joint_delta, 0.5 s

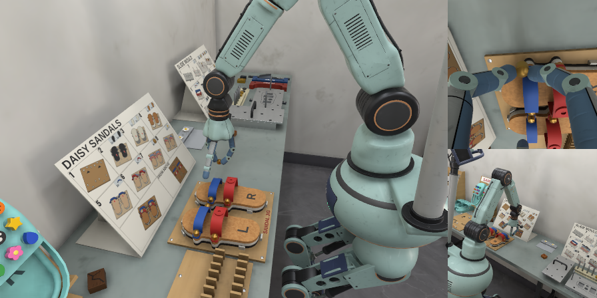R joints -3 18 119 5 32 -147, 396 40 87, 2 6 -100, -83 56 2, 79, tips 0 -16 146, 12 8 147, -96 56 128. Torso joints 203. Base. Camera 201 724 587, 21 -81 -54, -97 -24 -1

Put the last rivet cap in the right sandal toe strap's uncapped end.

R455525512500466498485t500504498i496494497m499501499 B500500500
